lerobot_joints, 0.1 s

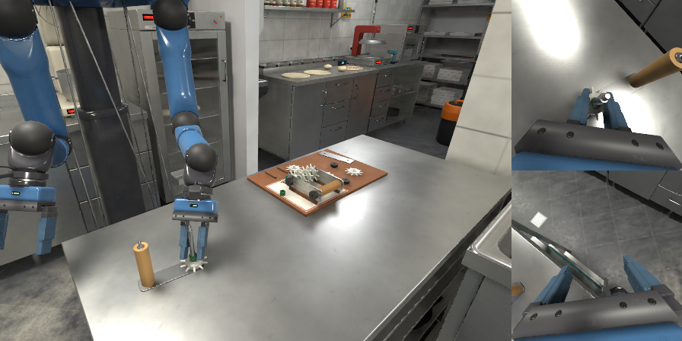R joints 13 -14 133 -18 -92 -149, 397 -361 97, 35 -40 -85, -75 -66 0, 94. L joints -25 19 81 16 -66 154, 598 -86 38, 40 -46 -79, -75 -66 0, 28. Torso joints 723. Base. Camera 1068 -339 509, -65 62 -45, 69 72 1
{"right_j1.pos": 13.3, "right_j2.pos": -13.8, "right_j3.pos": 132.6, "right_j4.pos": -18.0, "right_j5.pos": -91.8, "right_j6.pos": -149.3, "right_grip.pos": 100, "left_j1.pos": -25.0, "left_j2.pos": 18.9, "left_j3.pos": 81.1, "left_j4.pos": 15.5, "left_j5.pos": -65.6, "left_j6.pos": 154.1, "left_grip.pos": 30, "t1.pos": 723.1, "forward.pos": 0.0, "left.pos": 0.0, "turn_left.pos": 0.0}

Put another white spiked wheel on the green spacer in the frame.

{"right_j1.pos": 13.3, "right_j2.pos": -13.8, "right_j3.pos": 132.7, "right_j4.pos": -18.0, "right_j5.pos": -91.8, "right_j6.pos": -149.3, "right_grip.pos": 100, "left_j1.pos": -24.3, "left_j2.pos": 17.1, "left_j3.pos": 86.2, "left_j4.pos": 15.5, "left_j5.pos": -68.9, "left_j6.pos": 154.5, "left_grip.pos": 55, "t1.pos": 723.1, "forward.pos": 0.0, "left.pos": -0.1, "turn_left.pos": 0.0}
